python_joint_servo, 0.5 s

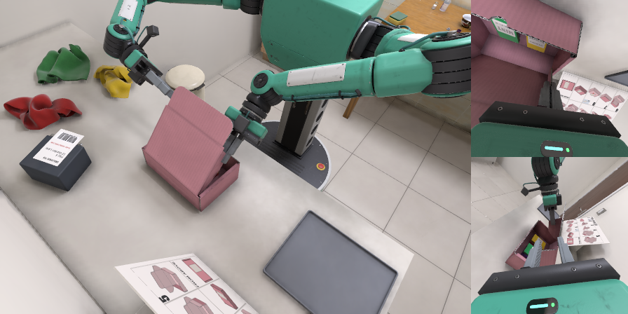R joints 88 56 -87 98 -25 48 51, 610 -135 193, 4 96 -28, 56 21 80, 34. L joints 122 26 -126 118 -132 64 117, 643 92 130, 80 -1 -60, -8 99 -11, 2. Torso joints 530. Base. Camera 1008 375 737, -51 -34 -79, -63 78 6
right.servo_j([1.538, 0.973, -1.516, 1.717, -0.431, 0.833, 0.891])
right.gripper.move(0.034)
left.servo_j([2.132, 0.445, -2.196, 2.060, -2.309, 1.110, 2.042])
left.gripper.move(0.002)
torso.move(0.530)
base.move(0.000, 0.000, 0.000)

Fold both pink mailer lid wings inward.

right.servo_j([1.310, 0.865, -1.342, 1.624, -0.058, 0.874, 0.797])
left.servo_j([2.131, 0.441, -2.197, 2.051, -2.298, 1.104, 2.032])
left.gripper.move(0.000)
